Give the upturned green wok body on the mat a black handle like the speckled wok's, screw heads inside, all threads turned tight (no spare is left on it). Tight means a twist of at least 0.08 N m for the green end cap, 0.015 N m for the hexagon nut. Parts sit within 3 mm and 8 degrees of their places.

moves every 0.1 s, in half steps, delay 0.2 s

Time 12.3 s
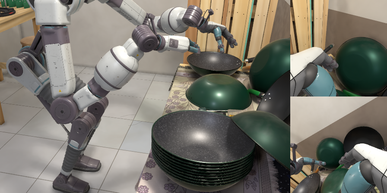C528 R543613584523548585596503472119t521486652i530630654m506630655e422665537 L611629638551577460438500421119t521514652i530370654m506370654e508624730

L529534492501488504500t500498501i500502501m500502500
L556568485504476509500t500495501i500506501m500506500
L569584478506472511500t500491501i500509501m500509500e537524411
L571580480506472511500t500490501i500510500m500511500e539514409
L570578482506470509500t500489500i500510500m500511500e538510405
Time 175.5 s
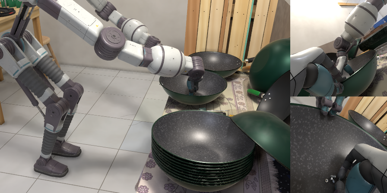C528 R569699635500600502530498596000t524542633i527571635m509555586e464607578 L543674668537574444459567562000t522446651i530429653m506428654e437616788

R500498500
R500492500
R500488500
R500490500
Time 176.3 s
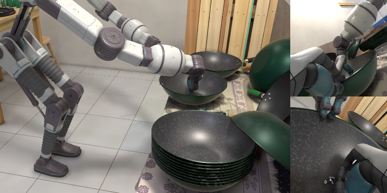C528 R569697635500600502530498596000t524542633i527570635m509555583e464607577 L543674668537574444459567562000t522446651i530429653m506428654e437616788

R498462488500504498500
R491424473498508498500
R482416451497514496500
R475428436497518496500e459482388
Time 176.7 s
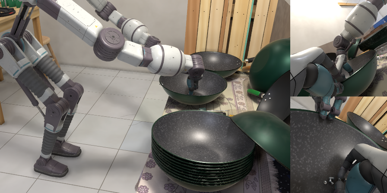C528 R568689632501600501532499595000t524542633i527570635m509555583e462606568 L543674668537574444459567562000t522446651i530429653m506428654e437616788

R471438424495520497500
R472438422495522495500
R469446418495524495500
R471450416495524495500
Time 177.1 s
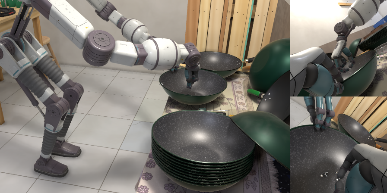C528 R562674616505600496546501589000t524542633i527570635m509555583e452602544 L543674668537574444459567562000t522446651i530429653m506428654e437616788

R468462413495524495500e445476421
R467472409495526495500e442476424
R467480405493526495500
R467486405493526495500
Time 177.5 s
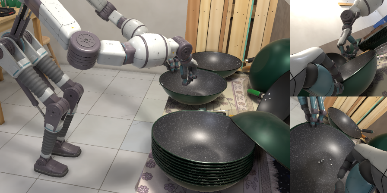C528 R557666600508599491560502580000t524542633i527570635m509555583e439597526 L543674668537574444459567562000t522446651i530429653m506428654e437616788

R466488403493528493500
R466490403493528493500
R467496405493528495500
R467500405493526495500e441486459
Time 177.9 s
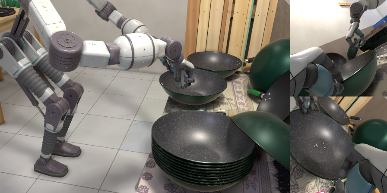C528 R548662576510598483578503563000t524542633i527570635m509555583e425595514 L543674668537574444459567562000t522446651i530429653m506428654e437616788

R467512407491526494500e442490463
R467522407491526494500e443498471
R468538411493526493500e445506478
R473544414493524493500
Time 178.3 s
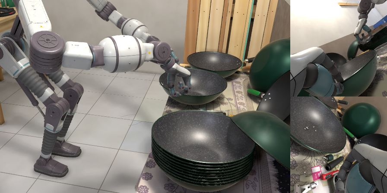C528 R541664555510596475589503546000t524542633i527570635m509555583e412593506 L543674668537574444459567562000t522446651i530429653m506428654e437616788

R473552418493524495500
R476558421493522495500
R483572434495516495500
R493578455495508497500
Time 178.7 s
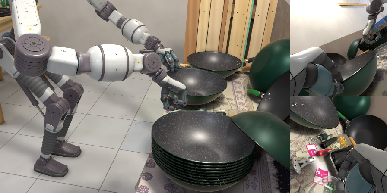C528 R536673538509595470595501531000t524542633i527570635m509555583e402596504 L543674668537574444459567562000t522446651i530429653m506428654e437616788

R500552478
R501518494
hold
hold
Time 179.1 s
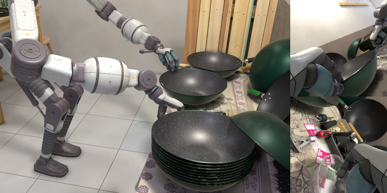C528 R534686530509594467597500525000t524542633i527570635m509555583e401600506 L543674668537574444459567562000t522446651i530429653m506428654e437616789

Rt500502500
Rt500501500i500499500
Rt500499500i500501500
hold
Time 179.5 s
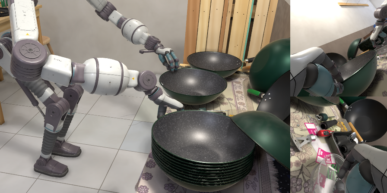C528 R534686530509594467597500526000t524542634i527570635m509555583e401600506 L543674668537574444459567562000t522446651i530429653m506428654e437616788

Ri500502500
Rt500498500
Rt500496500i499506500m500500504
Rt500492500i499509500m500500507
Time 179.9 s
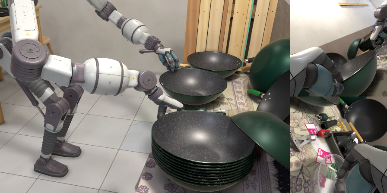C528 R534686530509594467597500526002t524541633i527572635m509555583e401600506 L543674668537574444459567562000t522446651i530429653m506428654e437616788

Rt500494500i499509500m500500507
Rt500497500m499500505
Rm499500503
hold
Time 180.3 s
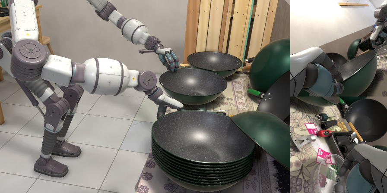C528 R534686530509594467597500526013t524534633i526580635m509555590e401600506 L543674668537574444459567562000t522446651i530429653m506428654e437616788

hold
Rm500500501
R500498500
R500490500
R500482500
hold
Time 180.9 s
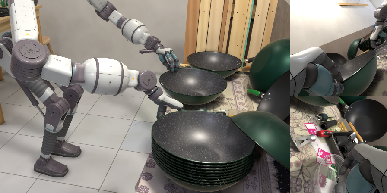C528 R534684530509594467597500526013t524535633i526582635m508554593e401600506 L543674668537574444459567562000t522446651i530429653m506428654e437616788

R500496500
hold
hold
R501458506502502500500e502480489
R505420517504506499500e503470483
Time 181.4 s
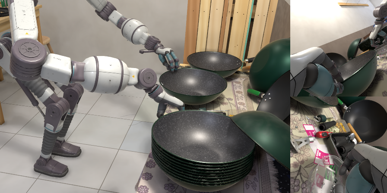C528 R534683530509594467597500526013t524535633i526582635m508554593e400599506 L543674668537574444459567562000t522446651i530429653m506428654e437616788

R513416546508512498500e516486497
R520440578514518499500e528512517
R526452591516522499500e538526529
R527458595518524498500e542530535 Lt501485494
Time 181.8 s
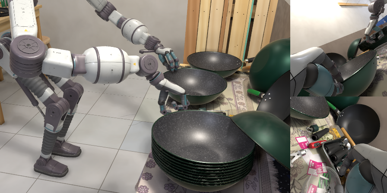C528 R536668539508596472598497517013t524535633i526582635m508554593e403597505 L543674668537574444459567562000t522446651i530429653m506428654e437616788

R526470599518524498500e545536542
R528482598518524498500e547542550
R528498600516526497500e546548558
R527508603516526497500e544550565
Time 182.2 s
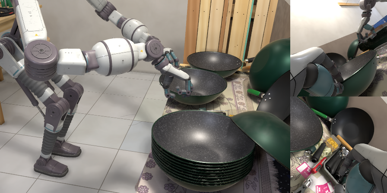C528 R543661563505599486600495496013t524535633i526582635m508554593e413604514 L543674668537574444459567562000t522446651i530429653m506428654e437616788

R527516603518524496500e542552569
R526520601518524496500e539550574
R526524599518524496500e536550578
R526526599518524496500e535546581
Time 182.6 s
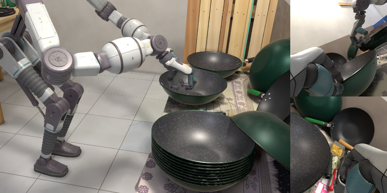C528 R548664583505600497597494478013t524535633i526582635m508554593e422615529 L543674668537574444459567562000t522446651i530429653m506428654e437616788

R524534597516524497500e531546584
R523540593516524497500e527544584
R522552587516522497500e521542584
R521562584514520497500e515538583
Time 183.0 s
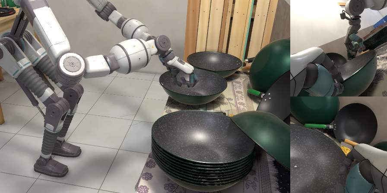C528 R554671605507599509592497460013t524535633i526582635m508554593e429625546 L543674668537574444459567562000t522446651i530429653m506428654e437616788

R520570580514518497500e511536584
R519572576513518495500e509532584
R518574570511518496500e506528580
R515572562510516498500e507524574
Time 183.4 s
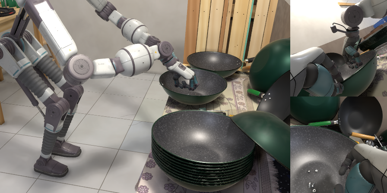C528 R558686622511598518585501447013t524535633i526582635m508554593e432633565 L543674668537574444459567562000t522446651i530429653m506428654e437616788

R509546537506510499500e503514544
R502516512
hold
hold
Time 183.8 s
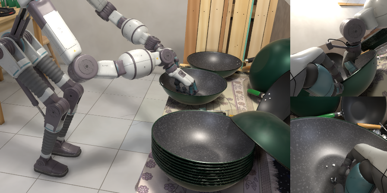C528 R561695631513597522580503440013t524535633i526582635m508554593e433636575 L543674668537574444459567562000t522446651i530429653m506428654e437616789

hold
hold
R507502503500496500500
R511504506500494500500
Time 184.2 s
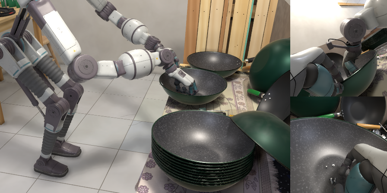C528 R561695631513597522580503441013t524535633i526582635m508554593e433636575 L543674668537574444459567562000t522446651i530429653m506428654e437616788

R514504507500494500500
R511506506500494500500
R507510503
R502512502
